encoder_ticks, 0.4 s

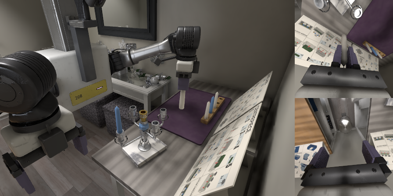R joints 111 57 -87 98 -76 108 -136, 500 -340 332, 0 0 -100, 0 100 0, 94. L joints 110 31 -88 91 -72 101 -95, 530 132 329, 0 0 -100, -38 92 0, 16. Torso joints 357. Base. Camera 779 -399 593, -55 68 -48, 79 62 -2
3305,2692,1054,3160,1188,3276,497,94,3298,2398,1042,3088,1224,3200,967,16,357,0,0,2048

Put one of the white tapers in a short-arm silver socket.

3306,2692,1054,3159,1189,3277,496,94,3306,2291,1043,3108,1247,3161,1073,11,356,0,0,2048
